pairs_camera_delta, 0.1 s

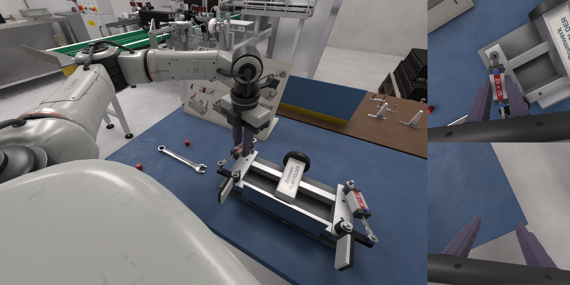R 506 310 161, 30 52 80, 45 66 -60, 70. L 87 23 551, 7 70 71, 62 53 -58, 25. Base. Camera 482, 0 -74 -67

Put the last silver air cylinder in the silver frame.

R: position x=+0 y=+0 z=+0 | L: position x=+1 y=-1 z=+1 grip=-25
